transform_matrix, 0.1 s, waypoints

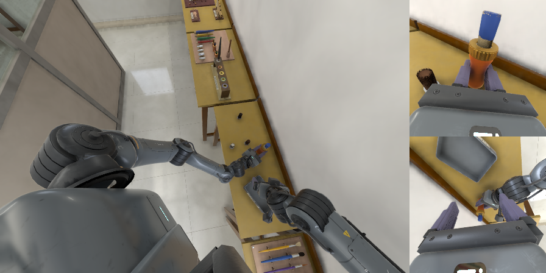R 423 -106 191, 37 14 -92, -64 75 -15, 94. L 599 3 44, 98 -5 -21, -6 -100 -1, 34. Base. Camera 195 43 825, 23 28 -93, 78 -63 0
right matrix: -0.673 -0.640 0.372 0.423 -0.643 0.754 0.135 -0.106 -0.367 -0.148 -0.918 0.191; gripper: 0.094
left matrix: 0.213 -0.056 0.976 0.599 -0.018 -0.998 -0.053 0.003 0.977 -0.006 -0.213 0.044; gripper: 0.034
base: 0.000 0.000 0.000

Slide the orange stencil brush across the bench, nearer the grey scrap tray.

right matrix: -0.673 -0.640 0.371 0.424 -0.638 0.756 0.147 -0.106 -0.375 -0.138 -0.917 0.191
left matrix: 0.211 -0.056 0.976 0.575 -0.017 -0.998 -0.054 0.002 0.977 -0.006 -0.211 0.051; gripper: 0.000
base: 0.000 0.000 0.001
